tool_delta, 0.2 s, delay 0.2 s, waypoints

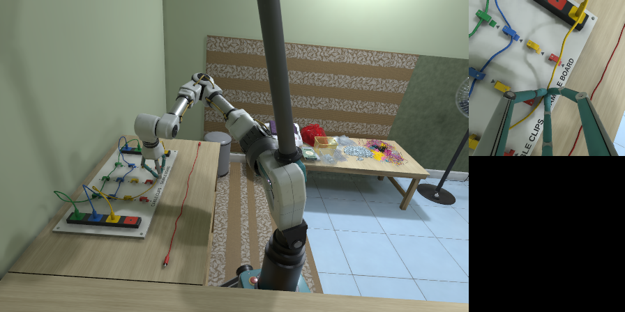R -268 698 1015, 0 94 34, 100 0 -2, 0, tips 0 -7 201, 6 4 201, -4 4 201. Base. Camera 732, 4 49 87, 100 -8 0

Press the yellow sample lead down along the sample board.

R516470484500500500505t500513496i485491494m513490494 B500500500
